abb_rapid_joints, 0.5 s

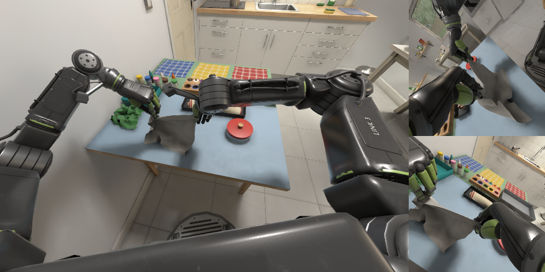R joints 91 30 -87 120 54 -89 107, 458 -29 151, 4 23 -97, 98 -21 -1, 0, tips 15 51 122, 22 55 127, 4 44 124, -13 47 121, -27 49 109. L joints 69 36 -50 79 107 -90 -69, 510 133 157, 9 -18 -98, 30 94 -14, 0, tips 12 -43 124, 22 -52 126, 5 -52 126, -13 -47 122, -28 -49 110. Torso joints 340. Base. Camera 97 -10 522, 60 -9 -79, -14 -99 0
T_ROB_R: MoveAbsJ [91.4,29.9,-87.3,120.4,54.1,-88.8,107.2], vmax, fine, tool0;
T_ROB_R: g_MoveTo 0.0;
T_ROB_R: Set_thumb [14.6,51.3,121.7];
T_ROB_R: Set_index [22.5,55.5,127.0];
T_ROB_R: Set_middle [4.0,44.3,124.2];
T_ROB_R: Set_ring [-12.9,46.7,121.2];
T_ROB_R: Set_little [-27.4,48.7,109.1];
T_ROB_L: MoveAbsJ [69.0,35.8,-49.9,78.8,107.2,-89.5,-69.4], vmax, fine, tool0;
T_ROB_L: g_MoveTo 0.0;
T_ROB_L: Set_thumb [12.3,-42.6,124.0];
T_ROB_L: Set_index [22.0,-52.4,126.3];
T_ROB_L: Set_middle [4.8,-52.3,126.0];
T_ROB_L: Set_ring [-12.5,-46.9,121.7];
T_ROB_L: Set_little [-27.7,-49.1,109.6];
Set_torso [340.4];
Set_base [0.0,0.0,0.0];

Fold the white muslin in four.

T_ROB_R: MoveAbsJ [89.6,31.1,-88.8,114.6,52.1,-84.1,102.4], vmax, fine, tool0;
T_ROB_R: Set_thumb [20.3,82.6,101.2];
T_ROB_R: Set_index [18.7,27.6,114.1];
T_ROB_R: Set_middle [5.0,35.7,118.5];
T_ROB_R: Set_ring [-12.8,46.6,121.1];
T_ROB_R: Set_little [-27.0,49.0,109.0];
T_ROB_L: MoveAbsJ [69.0,31.4,-50.5,71.7,103.7,-86.6,-74.9], vmax, fine, tool0;
T_ROB_L: g_MoveTo 0.2;
T_ROB_L: Set_thumb [21.0,-82.3,100.2];
T_ROB_L: Set_index [18.2,-25.7,113.2];
T_ROB_L: Set_middle [5.1,-39.0,118.7];
T_ROB_L: Set_ring [-12.5,-46.8,121.7];
T_ROB_L: Set_little [-27.6,-49.5,109.5];
Set_torso [335.6];
